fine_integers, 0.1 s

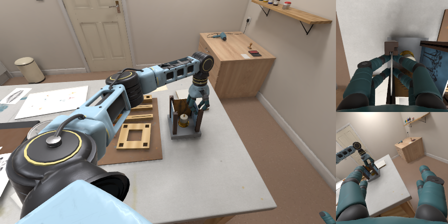R 425 -169 246, 72 68 -16, 57 -70 -43, 112, tips 19 -66 131, 19 66 131, -19 66 131, -19 -66 131. L 569 323 130, -7 -11 -99, -79 61 -2, 2, tips 19 9 131, 19 -9 132, -19 -9 131, -19 9 130. Base. Head 45 45. Camera 111 58 622, 50 50 -70, 70 -71 0
42456,-16860,24581,-19310,-3003,-13710,11170,1857,-6584,13116,1857,6569,13122,-1857,6569,13122,-1857,-6569,13122,56874,32309,13008,13420,-27159,1122,175,1888,862,13051,1857,-932,13152,-1857,-930,13065,-1857,860,13031,0,0,0,7803,7789

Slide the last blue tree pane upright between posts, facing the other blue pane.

42462,-16857,24587,-19302,-3006,-13718,11170,1857,-6583,13117,1857,6567,13123,-1857,6567,13123,-1857,-6567,13123,56884,32290,12950,13422,-27158,1112,1744,1888,1762,13051,1857,-1833,13052,-1857,-1830,13065,-1857,1760,13032,-1,20,-3,7792,7787
